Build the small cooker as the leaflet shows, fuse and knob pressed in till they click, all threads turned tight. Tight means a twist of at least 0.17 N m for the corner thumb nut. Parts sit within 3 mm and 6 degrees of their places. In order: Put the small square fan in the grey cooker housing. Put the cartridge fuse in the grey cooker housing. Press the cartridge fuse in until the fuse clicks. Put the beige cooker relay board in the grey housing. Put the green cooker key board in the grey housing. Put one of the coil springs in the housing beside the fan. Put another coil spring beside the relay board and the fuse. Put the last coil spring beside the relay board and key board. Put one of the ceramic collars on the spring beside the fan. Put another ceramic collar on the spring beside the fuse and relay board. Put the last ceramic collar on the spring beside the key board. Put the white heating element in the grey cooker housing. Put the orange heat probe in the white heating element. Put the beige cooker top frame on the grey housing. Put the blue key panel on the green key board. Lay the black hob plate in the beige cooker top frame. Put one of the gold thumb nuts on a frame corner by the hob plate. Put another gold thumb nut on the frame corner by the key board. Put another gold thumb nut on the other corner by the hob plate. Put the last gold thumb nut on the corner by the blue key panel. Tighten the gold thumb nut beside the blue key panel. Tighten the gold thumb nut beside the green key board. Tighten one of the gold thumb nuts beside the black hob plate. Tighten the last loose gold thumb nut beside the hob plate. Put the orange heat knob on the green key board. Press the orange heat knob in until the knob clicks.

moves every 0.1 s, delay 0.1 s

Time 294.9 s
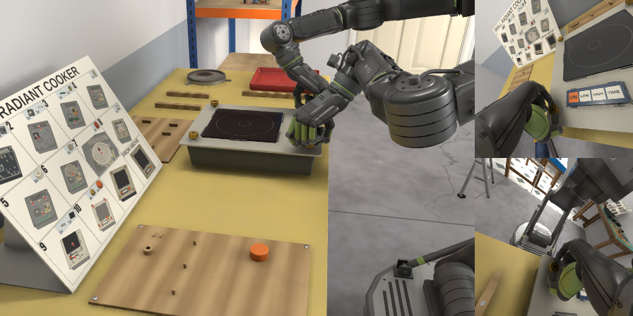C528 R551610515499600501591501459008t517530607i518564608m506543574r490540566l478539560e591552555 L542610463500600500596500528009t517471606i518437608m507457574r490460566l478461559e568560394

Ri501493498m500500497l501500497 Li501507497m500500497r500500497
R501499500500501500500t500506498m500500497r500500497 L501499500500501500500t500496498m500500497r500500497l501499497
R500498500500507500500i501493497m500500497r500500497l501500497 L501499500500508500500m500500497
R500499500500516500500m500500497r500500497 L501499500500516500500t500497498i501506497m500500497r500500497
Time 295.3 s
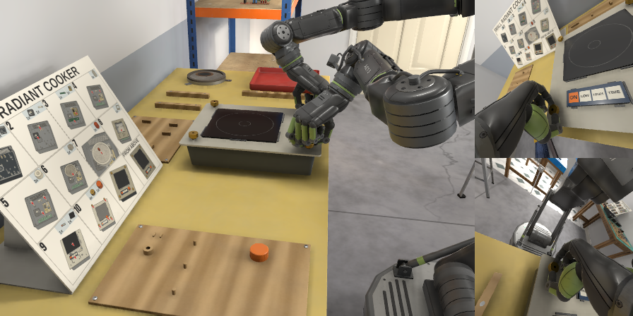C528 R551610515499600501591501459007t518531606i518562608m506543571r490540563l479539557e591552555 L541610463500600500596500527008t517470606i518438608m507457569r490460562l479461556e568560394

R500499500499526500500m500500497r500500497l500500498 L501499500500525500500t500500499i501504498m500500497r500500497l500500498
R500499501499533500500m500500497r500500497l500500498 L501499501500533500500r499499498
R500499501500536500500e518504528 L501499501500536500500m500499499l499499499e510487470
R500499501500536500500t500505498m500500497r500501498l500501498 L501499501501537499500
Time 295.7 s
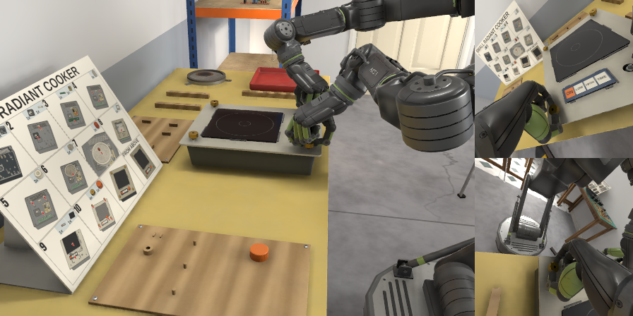C528 R551610515500600500572501430007t517531606i518562608m506544567r490540559l479539554e596554563 L541610463500600499600500493008t518470606i518438608m507457566r490459559l479460553e570557385

R500499501500536500500 L501498500501536499500i501505498r500499500
R500499501499537500500 L501499500500536500500t500498500m500500499r500499499
R500499501499536501500m500501498r499501499l500501499e523499526 L502499501500537500500i501506498m500500498l501500499
R501499501500536501500 L502499500500537500500t500497499r500499498e503484490
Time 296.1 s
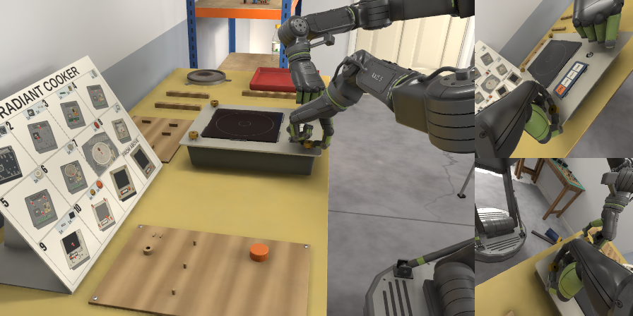C528 R551610516500600501525501403007t517531607i518562608m506544564r491541558l479540552e605556575 L541610464500600499582500442008t518470606i518438608m507456566r490458558l478459553e574552374

R501499501500536500500 L501499500501535500500i501507497m500499498l500499498
R501499501499535500500m500501500r500501499l500501499 L501499500501534499500
R501499501499534500500 L501499500500534500500r500499499
R501499501500535499500 L501499500500535500500
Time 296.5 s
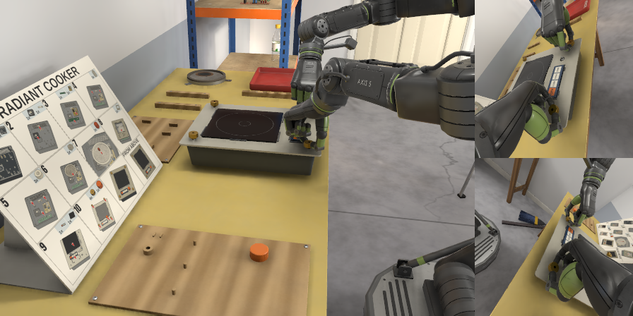C528 R550610516499600501473500404007t517531607i518562608m506545563r490542557l478541551e614554584 L541610464500600500541500409008t518469606i518438608m507455563r490458556l478458551e575546371

R501499501500536499500 L501499500500536500500
R502500501500536500500 L501499501500536500500
R502500500500536500500 L501498501500537501500t499500499i501506497
R502500500500537500500 L501498501500537501500i501505497
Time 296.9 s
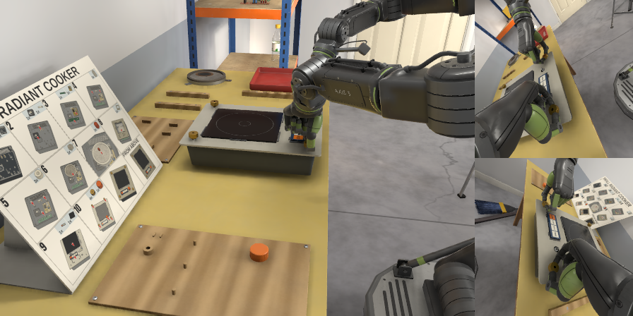C528 R551610517499600501428500430007t517531607i518562608m506545563r490542556l478542551e619552588 L541610464500600499490499400008t518469606i518438608m507455563r490457556l478458551e572548376

R502500500500537500500 L502498500500537500500t499501500i501504498m500501502r500501501l501501501e487503529
R502500500500537500500 L502498500500537500500r500501502l501501502
R502500500500537500500 L501498500500537500500m500501503r500501503
R502500500500537499500 L501499500500536500500t499499499i500503499l500501502
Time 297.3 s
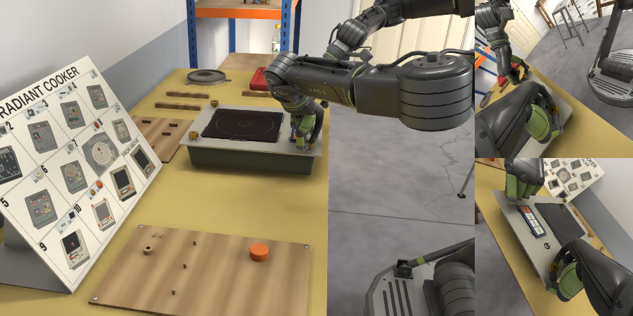C528 R551610517499600501403499477007t517531607i518562608m506545563r490542556l478542551e618557586 L542610465500600500439500420009t518471606i518438608m507456564r490458557l478459552e567550388

R502500500500537499500e479512479 L501499499500536501500e490497535
R502500500501537499500 L501499499499537501500
R502500499501537499500 L501499499499537501500t500498499i501504498
R502500499500536500500 L501498500499535500500t500499499i501503498
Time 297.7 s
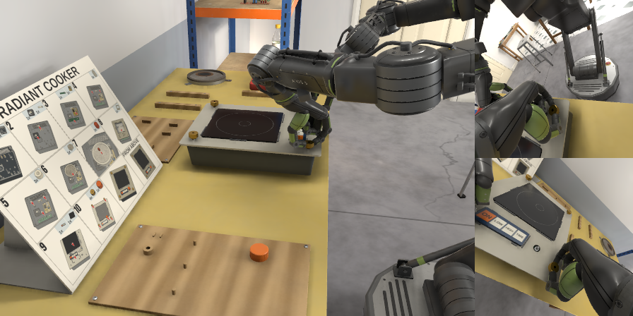C528 R551610517499600500405499531007t517531607i518562608m506545563r490542556l478542551e611562578 L542610464500600500407500463008t517471606i518439608m507456566r490458559l478460554e563550402

R501500499500525500500 L501498500499524500500
R501500500501511499500 L501499500500510500500
Lt499499499i500504498
Li500503499
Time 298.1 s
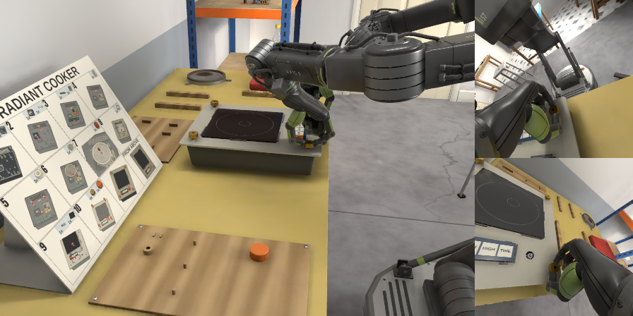C528 R552610517498600500422499563007t517531607i518562608m506545563r490542556l478542551e605567570 L542610465500600500400500498008t518470606i518438608m507456566r490458559l478460554e562549411

Rt501504498i501494497r500501500 Lt499500500
Rt501502499i501497499 Li501501500
R501500500500499500500t500499500i500501500r500499500 L501498499500499500500t500501500i500499500
R501499500500493500500t500497500i500503500r500499500 L500497499500493500500t500503500i500497500e499497497
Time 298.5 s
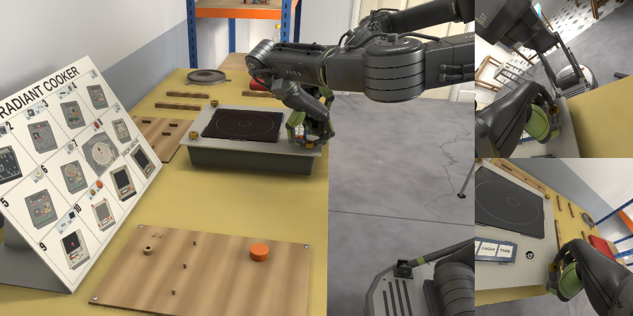C528 R552610517499600501422499563008t517531607i518562608m506545563r490543556l478542551e605567569 L542610465500600500400500498009t518471606i518438608m507456566r490458559l478460554e562550411

R500497500500485500500t499495501i499505500 L500496500500485500500t500505500i500495499
R500495500500470500500t499490500i498510500m500499504r500499504l500499503e514485523 L500496500500470500500t499507500i499491499m500500503r500500502l500500502
R500495500500455499500t500493500i499507500m500498507e522478533 L501496499500455500500t499504500m500501505r500502503l500500503
R500495500500447499500t500497499m500498507l501498506 L501495499501447500500m500500506r500502504l500500503
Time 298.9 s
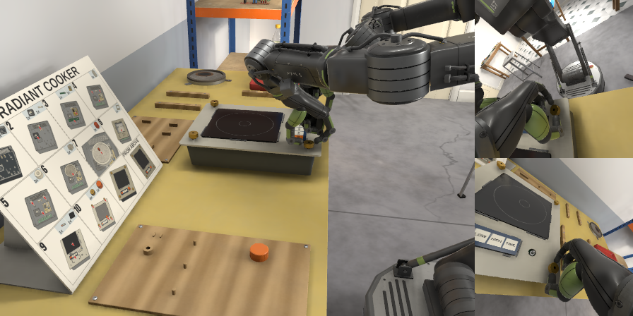C528 R551610517499600501409499542016t516525607i517567608m506545564r490542557l478542551e609563575 L542609465500600500403500474016t518476606i518433607m507456567r490458559l478460554e563549406

R500495499499446500500m500500506r500499505l500499503 L500496499501446500500m499500505r500502503e515500449
R500496499499449500500m500500505l500500503e517476521 L500497498501450500500r500500502l500500502e516495455
R500497499499454500500r500500504l500500502e506466513 L500498498501455500500i500501500r500500502
R499498499499458500500r500500502e497461506 L500499499501458500500m500500501r500500502
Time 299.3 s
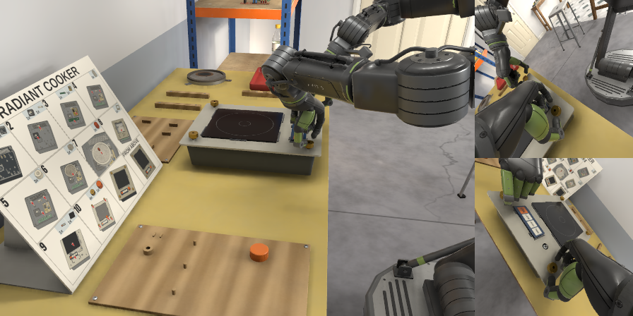C528 R551609517501600502406501467020t516522606i517572608m506543572r490540563l478540556e618554587 L541608464500600499448499414021t517478606i517428607m506456573r490460563l478460557e568549385

R498498500499462501500r500500502e493470500 L500500499501461500500r500500502l501501502
R498498500499465501500l500500501 L501499499500464500500e509486481
R499498500499466500500 L501498499500466500500
R500498499500467500500 L502499500501467500500e503483493
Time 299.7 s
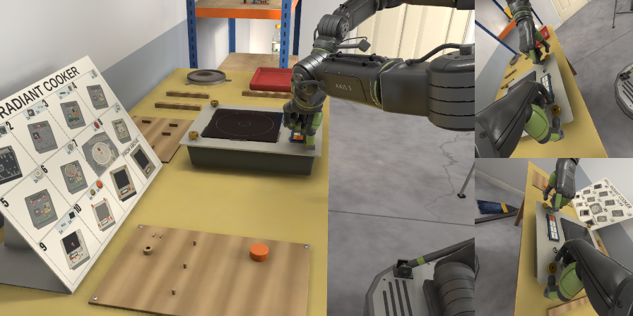C528 R551608516500600501439501421020t516522606i517572608m506543574r490540566l478540558e616542587 L541608464500600499504499400020t517478606i517429607m506456574r490460566l479461559e573544374

R501498498500467500500l501499501 L502500500501467500500
R502499498499467500500 L502499499500468500500
R501499498499465500500 L502499499500465500500
R501499498500462501500 L501499500500462500500
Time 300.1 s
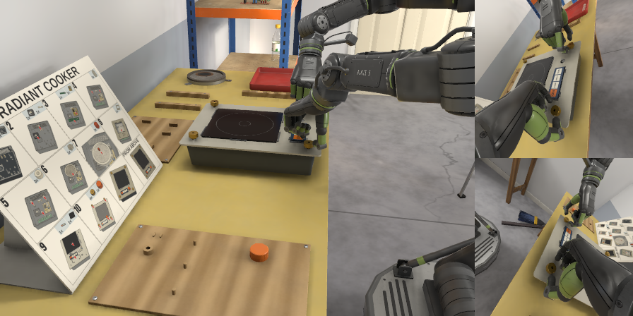C528 R551608516500600501483501401020t516522606i517572608m506543574r490540566l479539559e611546583 L541608464500600499550499413020t517478606i517429607m506456574r490460566l479461560e574540372

R501499498500459501500e475503473 L500499500500459500500
R502502499501454500500 L500501500500454500500
R502503499501449500500 L501503500500448501500e484516534
R502505499501446500500 L502504500500445501500
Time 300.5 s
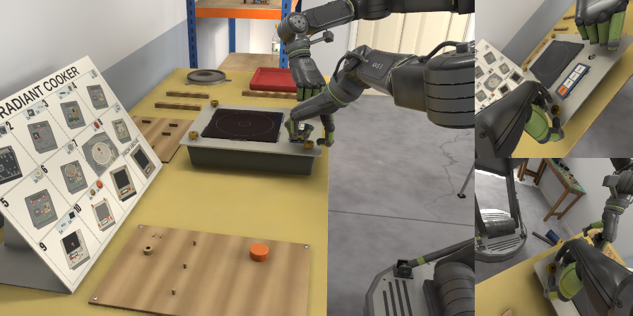C528 R551608515500600501543501410020t516522606i517572608m506543574r490540566l479539559e600549572 L541608463501600500591499458020t517478606i517429607m506456574r490460566l479461560e571546377

R502504500501448501500e475497457 L501503500499447501500e484517547
R502502500501465500500e486496472 L502503500499465500500
R501500500501486500500
hold
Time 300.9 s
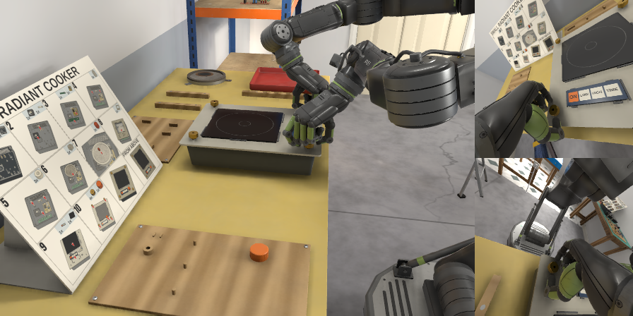C528 R551610515500600500591500458020t516522606i517572608m506543574r490540566l479539559e591548556 L541610463500600501597500526020t517478606i517429607m506456574r490460566l479461560e566552393

L501499500499500500500
R501499501 L501499500
hold
hold
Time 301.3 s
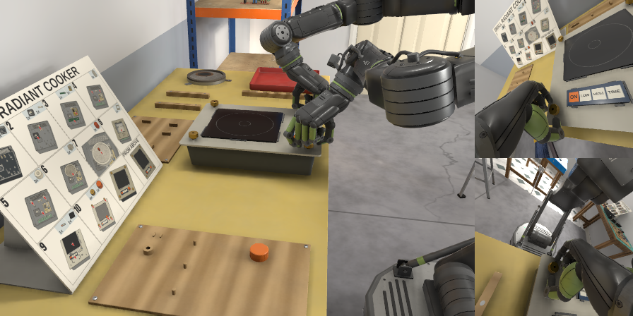C528 R551610515500600501592501460020t516522606i517572608m506543574r490540566l479539559e590548555 L542610463500600500596500528020t517478606i517429607m506456574r490460566l479461560e566552394

hold
Rt501505500i501494499 Lt500495500i500504500
hold
Li500505500
Ri500495500 Lt501498500i501505500
Rt500501500i500496500
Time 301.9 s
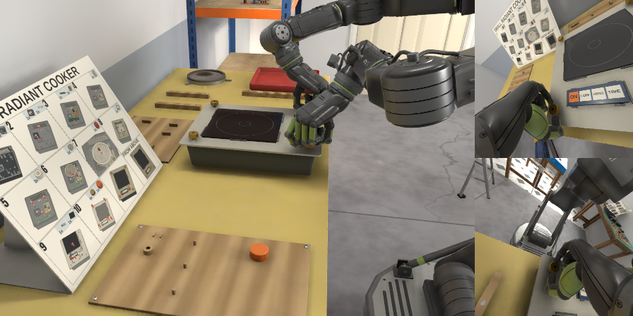C528 R551610515500600501591501460013t517527606i518566607m506543574r490540566l479539559e590548555 L542610463500600500596500528014t517473606i517433607m506456574r490460566l479461560e566552394

Rt500502500i500496500 Lt500502500i500505500
Rt500503500i500501500 Lt499504500i500505500
Rt500504500i500501500 Lt500501500i500501500
Rt500504500 Lt500497499i500502498m500500499r500499499l500500499
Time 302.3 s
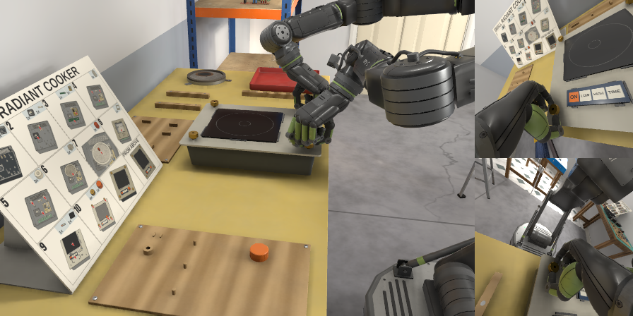C528 R551610515500600501591501460009t517529606i518563608m506543574r490540566l479539559e590548555 L542610463500600500596500528012t517474606i518437608m506457574r490460566l479461560e566552394

Rt500500499i500498499 Lt501493498i501504497m500500497r500500497l501500497
Rt501501498i501495498m500500499r500500499l500500499
Rt501504498i501493498m500500497r500500497l500500497 Lt501495499i501506498m500500497r500500497
Ri501494498l501500497 Lt500496499m500500497r500500497l501500497
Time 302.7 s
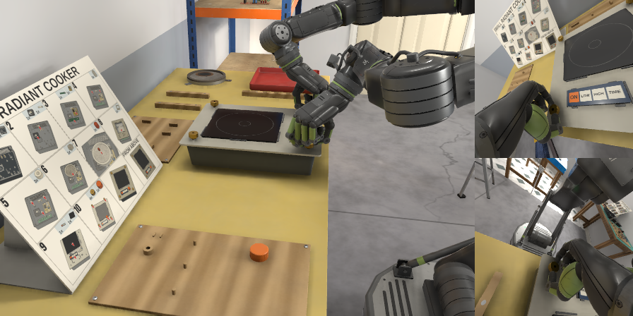C528 R551610515500600501591501460008t517530606i518564607m506543574r490540566l479539559e590548555 L542610463500600500596500528008t518470605i518438607m506456572r490460564l479461557e566552394

Rt500504499i500496499m500500497r500500497 Lm500500497r500500497
R501499500499503500500m500500497r500500497l501501498 L501499500500503500500i501507498m500500497r500500497
R501499500499511500500m500500497l500500498 L501499500500510500500m500500497r500500497l500500498
R501499500500520500500i501496498m500500497r500500497l500500498 L500499501500520500500i501507497m500500497l500500498
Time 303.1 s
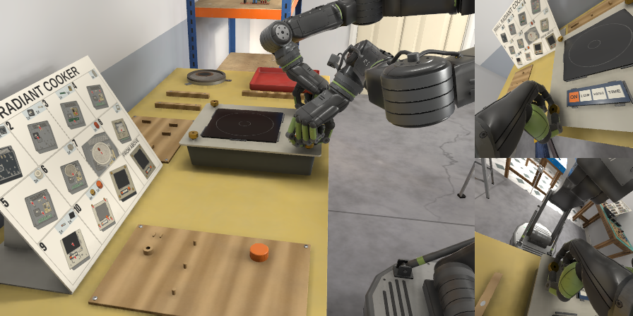C528 R551610515500600501591501458007t518531606i518563608m506543570r490540562l479539556e590548556 L542610463500600500597500526007t518469606i518438608m506456568r491460560l480461555e566552394

R501499500500529500500m500500497r500500497l500500498 L500500501500529500500m500500497r499499498e507491476
R501499501499534500500 L500500501500534500500m500500497l500499499
R501499501499536500500i501496498m500500497r500501498l500501498e518501529 L500499501500536499500
R501499501500537500500t501505498i500495498 L501499501500537499500m500499498r500499499l500499499e511489474
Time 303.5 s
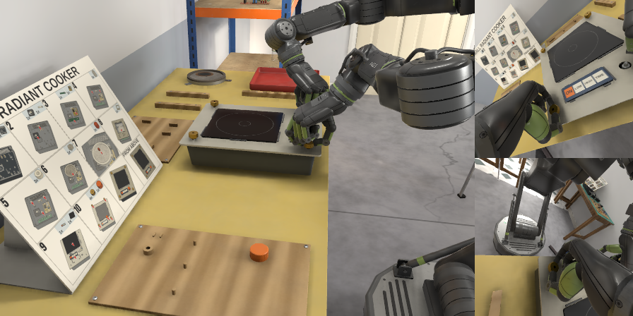C528 R551610515500600501568501427007t517531606i518562607m507543566r491540559l479540553e596550564 L541610463500600500599500488007t518469606i518438608m506456564r490460558l479461553e568549384

R501499501500536500500i501495498m500501498r499501498 L501499501501536500500
R501499501499536500500l500501499 L501500501501536500500
R501499501500537500500m500501499r499501499 L501500501500537500500r500499499l500499499e505485489
R501499501500536500500m500501499l500501499 L501499501500536500500
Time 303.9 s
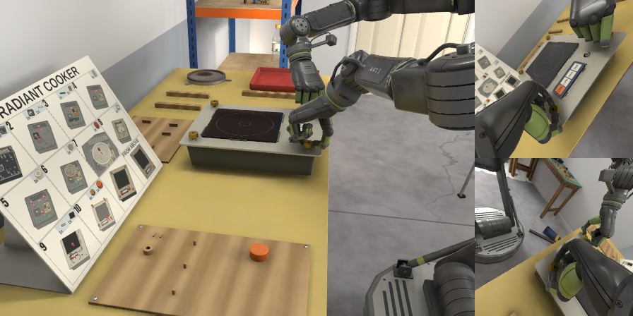C528 R551610516500600501520501402007t517531606i518562607m507544564r490541557l479541552e605549576 L541610463500600500578499438007t518469606i518438608m506455562r490459557l479460552e573544374

R502499501500533501500 L501499501500533500500
R502499501500531501500t502505498r500502499e515489515 L501499501500531500500r499499499e497486504
R501500501500530500500 L501499500500530500500
R502500501500530500500 L501499500500530500500e495501508
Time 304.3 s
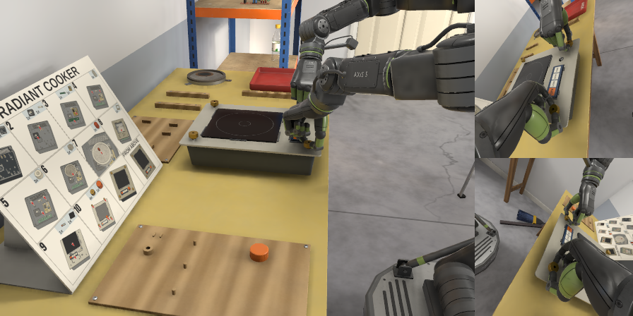C528 R551610516500600501470501405007t517531606i519562608m506545563r490542556l478542551e613546585 L541610464501600499539499408007t518469606i518438608m506455562r490458556l478459551e573537373

R502500500500531500500 L501499500500531500500
R502500500500532499500e506496505 L501499500501533500500
R503500500501533499500 L501499500501535500500
R503500500501535499500 L501499500500536500500e490511522
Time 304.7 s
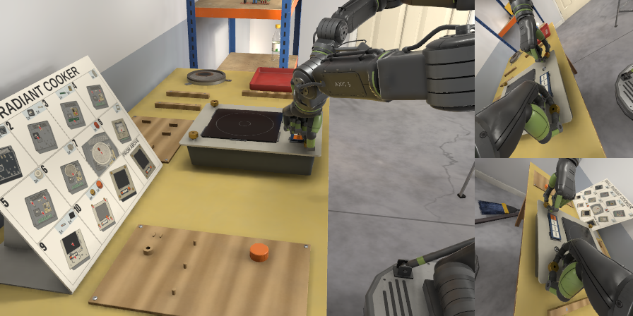C528 R551610517500600500431500428007t517531606i519562608m506545563r490543556l478542551e616542588 L541610464501600499494499400007t518469606i518437608m506455562r489458556l478459551e571541377

R503500500501537500500 L502499500500536500500
R502500500501537501500 L502499500500537500500
R502500500501537500500 L502499500500537500500
R502500499501537500500 L501498499500537501500e490501533
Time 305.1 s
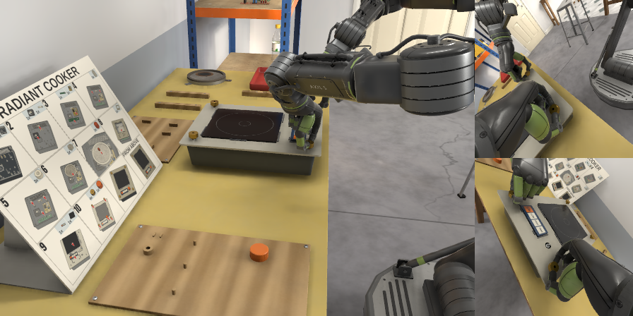C528 R551610517500600501404500472007t517532606i519563607m506545563r490543556l478542551e616546587 L541610465501600500444500417007t518469606i518437608m506455562r489458556l478459551e566545388

R502500499501537500500 L501498499500537501500
R502500499501537500500 L501498499500536500500
R501500499501538499500 L501499499500536500500e494500536
R501500499501537499500 L501499498500536500500
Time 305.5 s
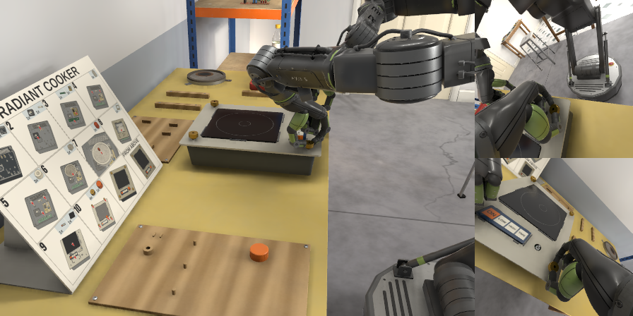C528 R552610517500600500403500526007t517531606i519563607m506545563r490543556l478542551e609552579 L541610465501600500409501459007t518469606i518437608m506455562r489458556l478459551e563546402

R501500500502530500500 L501498498500530500500
R501500500502516500500 L501499498500516500500
hold
hold
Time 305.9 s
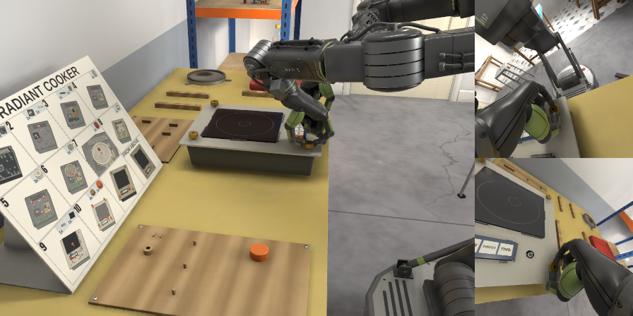C528 R552610517499600500422499562007t517531606i519562607m506545563r490543556l478542551e602557571 L542610465501600500400501498007t518469606i518437608m506455562r489458556l478459551e562546412

Rt501504498i500496498 L500499499t499498499i501506497
R500500500500499499500t500501499i500498499 L500499499500497500500t500499500i501502499
R500499500500492499500t500499500i500501500 L500497499500491500500t500501500i500499500e500496494
R500497501500483500500t500497500i500503500 L500496499500482500500t500503500i500497500
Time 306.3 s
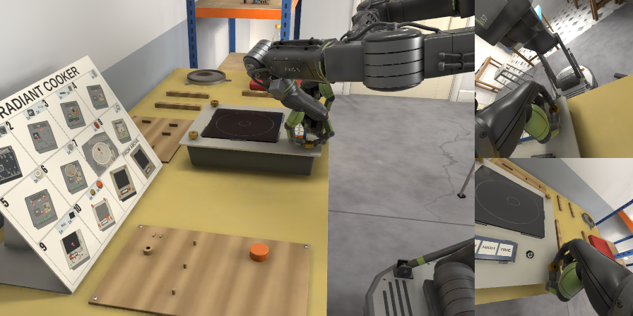C528 R552610517500600501422499562007t517531606i518563607m506545563r490543556l478542551e602557571 L542610465501600500400501498007t517469606i518437608m506455562r489458556l478459551e562546413

R499495501500467500500t500495500i500505500e517486524 L500495499500466501500t500505500i499495500
R499494500500453500500t499491500i499508500m500499505r500499502l501498502e525480532 L501495500500452501500t500508500i499492499m500501505r500502503l501502502
R500494500500446500500t499491500m500498507r500498506l501498505e529480532 L501495499500446500500t499506501i499493499m500502507r500502506l501502505
R501495499499446500500t499495500m500498507r500499504l500499504e526480526 L501496499501446500500t499504500i499496499m500502508r500501505l500501504
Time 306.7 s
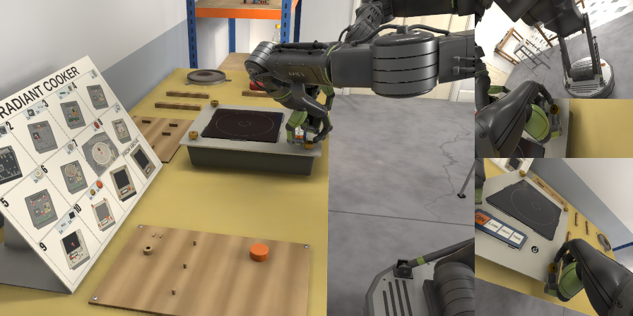C528 R551609517500600501402500522015t517526606i518568607m506545564r490543556l478541551e609551580 L541609464500600499411500454015t517474606i517432608m506456563r490458556l478459551e563545400

R500497499499452500500t499500500i499501500m500500506r500499503l500499503e517479517 L501497500501452500500i500499500m500500506r500500503l500501503
R499498499499459500500t500502500m500500505r500498504l500500502 L501498500501459500500i500501500m500499505r500500502l500500502
R499498500499463500500 L500499500501463500500
R500498500499466500500l500500502 L500499499501465500500r500500502l501500502e509483480
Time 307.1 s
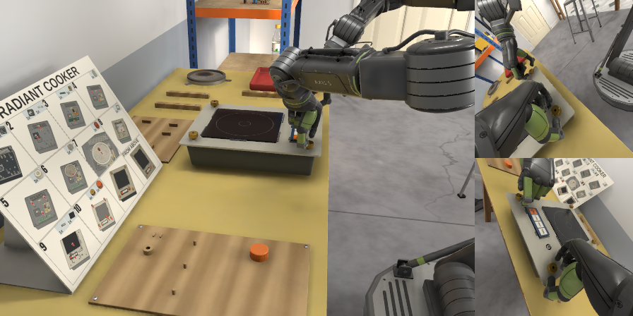C528 R551608517501600502412501452021t516522606i517572607m506543572r490541562l478539556e616543588 L541608464501600499463499407021t517478606i517428608m506457572r490459562l478461556e568542382

R499498500499467501500r500500502 L501499499501466500500r500500502
R500498499499468501500l500500502e492500494 L501498499500468501500r500500502l501500502
R500499499499469500500r500501501 L502499499500469500500r500500502
R500498498500470500500r500501501e489507491 L502499499500471500500r500500502e502488497
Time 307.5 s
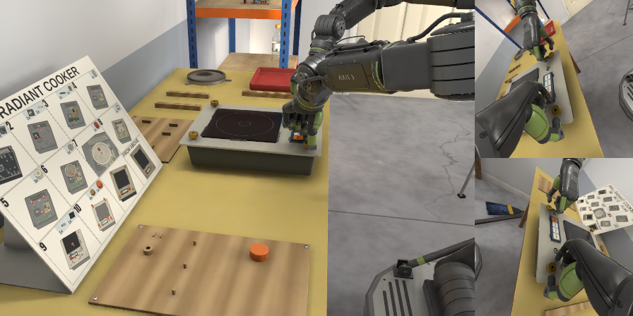C528 R551608517500600501445501416020t517522606i517572607m506543574r490539565l478539558e615541587 L541608464500600499512499401020t517478606i517428608m506456574r490460564l479461558e572535375

R502499498500471500500l501500501 L503500500500472499500l500500501e503504494
R502499498500471501500 L502499500500472500500e502516495
R501499499500468501500 L501499499500468500500
R501499499500463500500 L500499499500462500500
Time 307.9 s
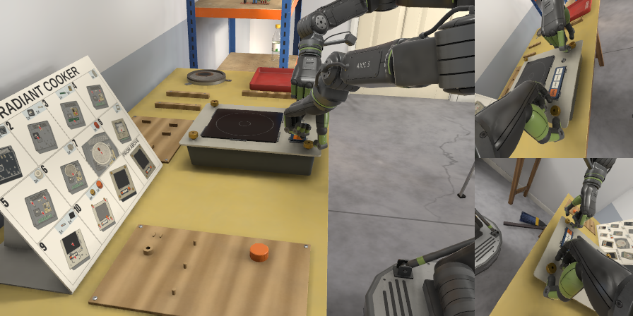C528 R551608516500600501486501401020t517522606i517572607m506543574r490540566l479539559e610544583 L541608464501600499552499415020t516478606i517428608m506456574r490460566l479461560e573534373

R501500498500459500500e473505471 L500500500500459501500
R501502498500453500500 L501501501500453501500
R502503499500448501500 L501503501500448501500e483516537
R503504499500446501500 L501504500499446501500
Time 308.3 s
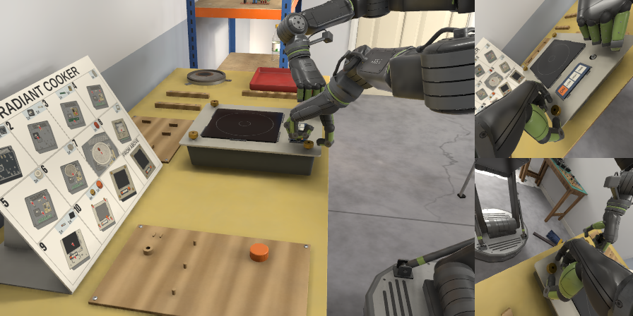C528 R551609516500600500545500411020t517522606i517572607m506543574r490540566l479539559e600547571 L541608463501600500592499460020t516478606i517428608m506456574r490460566l478461560e570542378

R502504500501449501500e476498457 L502504500499448501500e484516546
R502502500501467500500e485497472 L503502500499467500500e491509531
L502500500499488500500
hold
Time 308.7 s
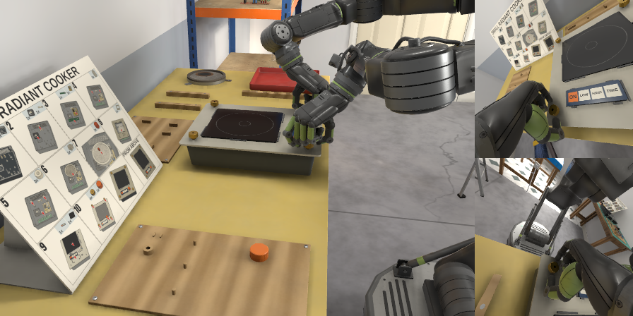C528 R551610515500600499591500458020t517522606i517572607m506543574r490540566l479539559e590547556 L541610463500600500597500526020t517478606i517428608m506456574r490460566l478461560e565547394

hold
hold
hold
hold
R501500501 L501500500
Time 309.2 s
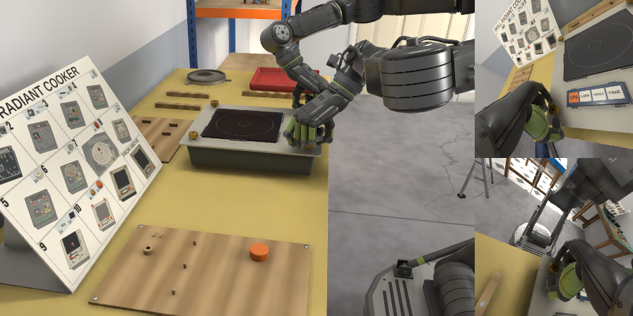C528 R551610515500600500591500459020t517522606i517572607m506543574r490540566l479539559e590547556 L542610463500600500596500528020t516478606i517428608m506456574r490460566l478461560e564547395

hold
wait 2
Rt501505500i501495500 Lt501495500i501505500
hold
Ri501495500 Li501505500
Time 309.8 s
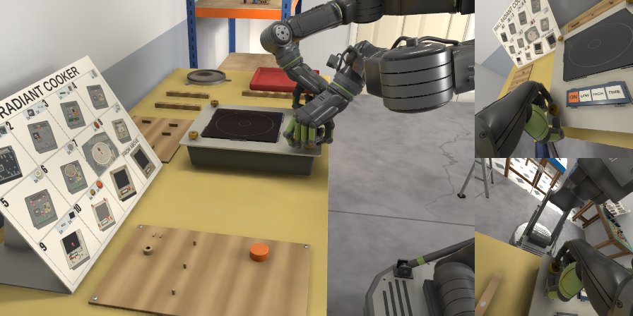C528 R551611515500600500591500459019t517523606i517571608m506543574r490540566l479539559e590547556 L542610463500600500596500528019t517477606i517429608m506456574r490460566l478461560e564547395

Rt500502500i500495500 Li500505500
Ri500495500 Lt500499500i500505500
Rt500501500i500495500 Lt499503500i500505500
Rt500503500i500501500 Lt500502500i500501500
